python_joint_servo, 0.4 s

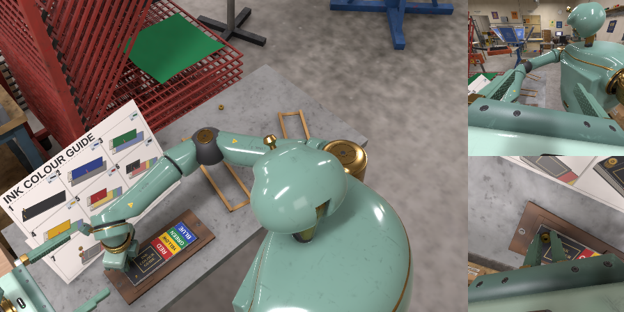R joints 92 -5 -99 67 -122 96 24, 488 74 44, 0 0 -100, 35 -94 0, 17. L joints 73 60 -34 96 -50 106 -102, 387 228 439, -35 -93 -7, -90 36 -23, 110. Torso joints 313. Base. Camera 8 410 1201, 27 -54 -80, -89 -45 0
right.servo_j([1.603, -0.082, -1.726, 1.178, -2.125, 1.676, 0.411])
right.gripper.move(0.017)
left.servo_j([1.277, 1.052, -0.587, 1.683, -0.880, 1.844, -1.772])
left.gripper.move(0.110)
torso.move(0.313)
base.move(0.000, 0.000, 0.000)

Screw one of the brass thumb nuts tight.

right.servo_j([1.543, -0.076, -1.637, 1.170, -2.243, 1.747, 1.262])
right.gripper.move(0.000)
left.servo_j([1.277, 1.051, -0.588, 1.681, -0.882, 1.845, -1.773])
base.move(0.000, 0.000, -0.001)
